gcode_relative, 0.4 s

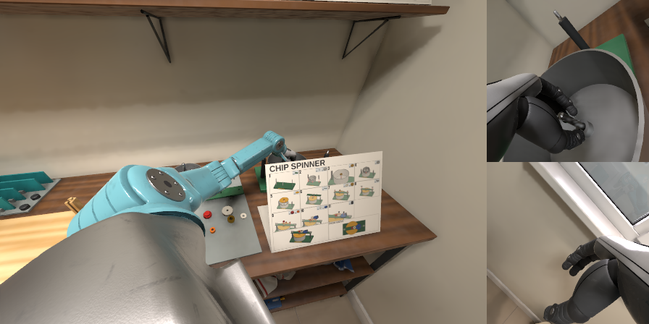R 411 -402 283, 0 0 -100, 97 -26 0, 60, tips 15 9 125, 24 84 126, 6 84 125. L 598 480 67, 5 3 -100, -99 -14 -5, 22, tips 15 -28 124, 23 -66 125, 7 -65 125. Base. Head 58 38. Camera 97 73 577, 42 67 -61, 85 -53 0

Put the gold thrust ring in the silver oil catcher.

T1 G91 G1 X0.0 Y0.0 Z0.0 A0.0 B0.0 C0.0 S59.9
T2 G91 G1 X0.0 Y0.1 Z43.7 A0.0 B0.0 C0.0 S21.7
